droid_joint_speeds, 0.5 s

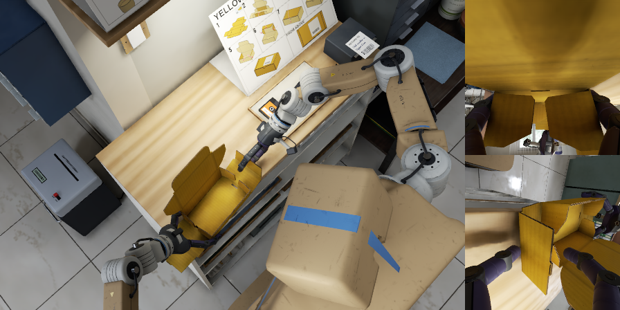R joints 79 47 -101 98 -31 17 47, 411 -124 61, 7 74 -66, -11 67 74, 55, tips 0 -37 146, 0 35 147. L joints 48 38 -63 90 -53 8 -53, 389 82 18, 3 -79 -62, 100 3 0, 105, tips 0 61 146, 0 -61 147. Torso joints 482. Base. Camera -8 224 1347, 33 -24 -91, -69 -72 -6

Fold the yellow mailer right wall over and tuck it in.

[-0.28, 0.11, 0.04, -0.48, 0.27, 0.76, -0.33, 0.67, 0.000, 0.005, 0.001, 0.000, -0.005, -0.001, -0.01, -0.01, -0.01, -0.03, 0.01, 0.01, -0.03, 0.31, 0.000, -0.017, 0.002, 0.000, 0.024, 0.000, 0.000, 0.000, 0.000, 0.000]
